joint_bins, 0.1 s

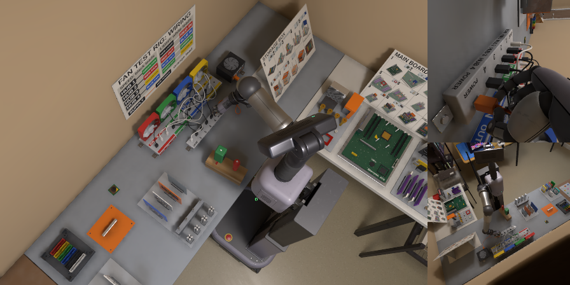R joints 105 9 -25 93 -77 70 -27, 491 -232 845, 58 5 -81, 0 100 6, 1, tips 10 30 86, 17 49 92, 6 37 54, -8 34 49. Torso joints 831. Base. Camera 73 456 2443, 19 -31 -93, -79 -61 5

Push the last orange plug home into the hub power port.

126 129 128 127 128 128 128 1 128 128 128 128 128 128 128 128 128 128 128 128 128 128 128 128
